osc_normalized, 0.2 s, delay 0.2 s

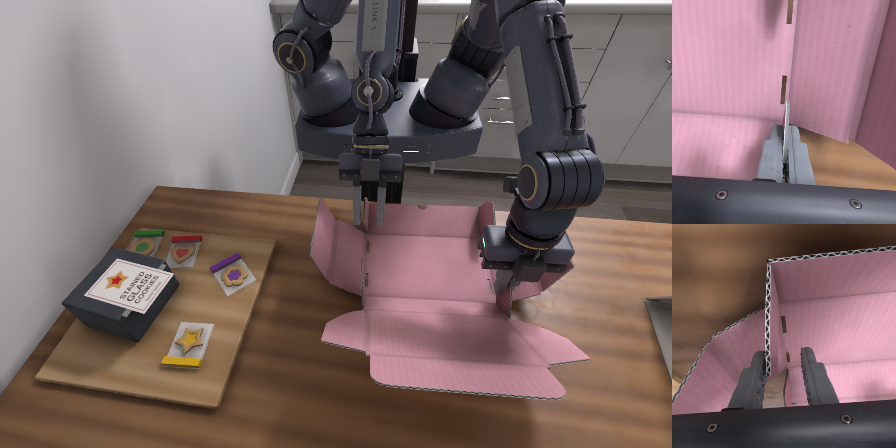R 442 -34 64, 55 0 -84, 1 100 0, 30. L 573 189 51, 0 0 -100, 1 100 0, 2. Base. Camera 931 -27 563, -68 -10 -72, -9 99 -4

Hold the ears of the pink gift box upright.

[-0.002, 0.000, -0.003, 0.000, 0.000, 0.000, 0.99, 0.002, 0.002, -0.002, 0.000, 0.000, 0.000, 1.00, 0.000, 0.000, 0.000]
